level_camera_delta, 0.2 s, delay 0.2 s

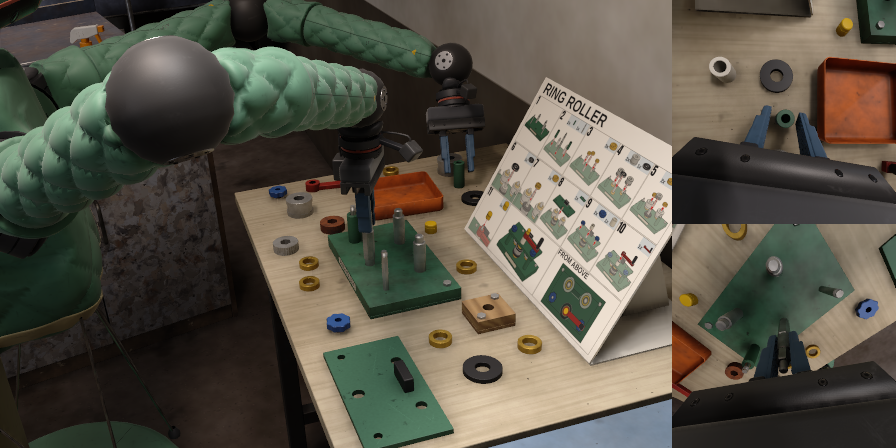R 3 598 1150, 0 100 0, -25 0 -97, 15. L 196 658 1472, 0 85 -53, -100 0 -1, 36. Camera 700, -4 46 89, 100 8 0

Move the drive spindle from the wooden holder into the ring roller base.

R500510500500500500485 L500500500
